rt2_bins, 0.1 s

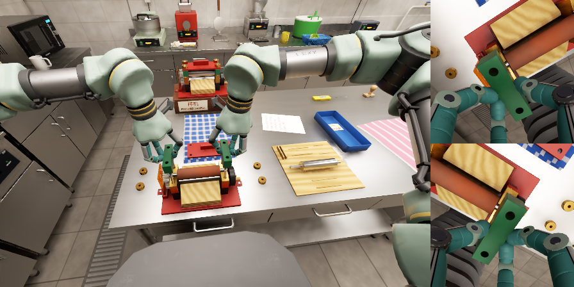R 452 -91 195, 0 11 -99, -1 -99 -11, 16, tips 0 -24 146, 8 10 142, -7 10 142. L 453 95 194, 0 -10 -99, 0 -99 10, 16, tips 0 24 146, 6 -10 141, -7 -10 141. Base. Head -7 45. Camera 108 -10 571, 70 -9 -71, -12 -99 0

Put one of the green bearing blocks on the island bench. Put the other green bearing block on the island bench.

0 139 116 129 128 128 128 252 128 128 128 129 127 128 128 128 128 143 134 129 128 128 128 252 128 128 128 128 128 128 128 128 128 128 128 128 128 128
